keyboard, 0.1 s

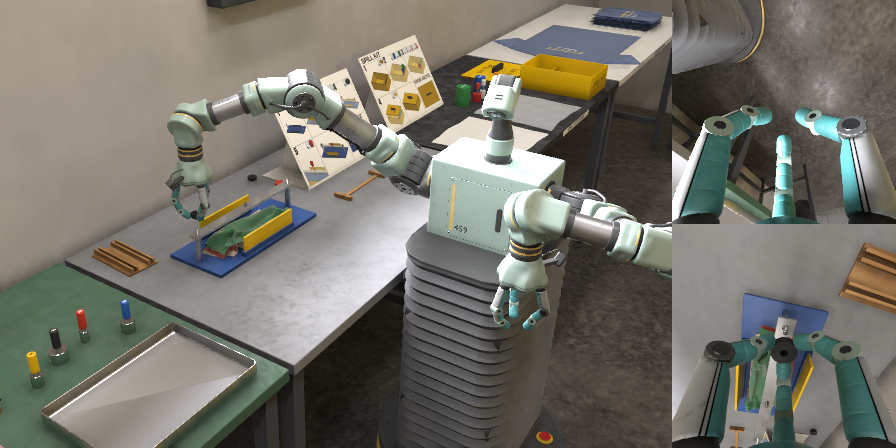R -347 850 1630, 0 100 -2, -61 2 79, 24, tips 0 -19 146, 17 10 145, -18 10 146. L 355 851 1182, 0 100 0, 83 0 -56, 31, tips 0 23 147, 20 -12 147, -21 -12 146. Base. Camera 1822, 0 48 88, 100 0 0

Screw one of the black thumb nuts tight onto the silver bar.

R> f6 i1 x15 thumb 0 -2 1 index 2 1 1 middle -1 1 1
